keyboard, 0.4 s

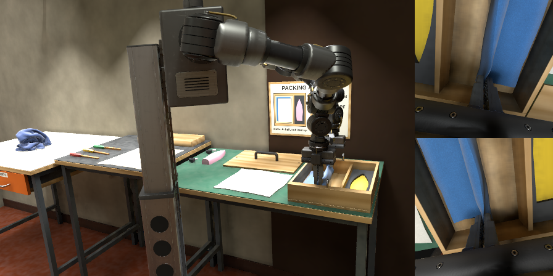R 370 470 1171, 0 100 0, 87 0 -50, 4. L 476 471 1356, 0 100 0, -87 0 50, 4. Base. Camera 535, -2 23 97, 100 7 0

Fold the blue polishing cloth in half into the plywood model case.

R> d30 f27 s17 x4 L> d30 f27 s17 x3
